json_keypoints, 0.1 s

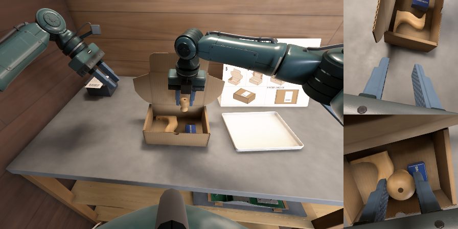R 540 -46 137, 13 -1 -99, -7 -100 0, 36. L 563 199 206, -2 -60 -80, -100 4 0, 34. Base. Head 0 43. Camera 112 0 475, 73 0 -68, 0 -100 0
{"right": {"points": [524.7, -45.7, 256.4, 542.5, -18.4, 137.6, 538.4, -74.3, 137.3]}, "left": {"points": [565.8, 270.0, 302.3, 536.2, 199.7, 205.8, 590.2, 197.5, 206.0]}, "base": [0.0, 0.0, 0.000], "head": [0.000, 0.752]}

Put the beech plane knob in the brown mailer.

{"right": {"points": [524.9, -46.5, 256.3, 542.0, -24.1, 137.4, 539.0, -70.1, 137.2]}, "left": {"points": [566.0, 270.4, 302.0, 536.5, 200.0, 205.6, 590.4, 197.8, 205.8]}, "base": [0.1, 0.0, 0.000]}
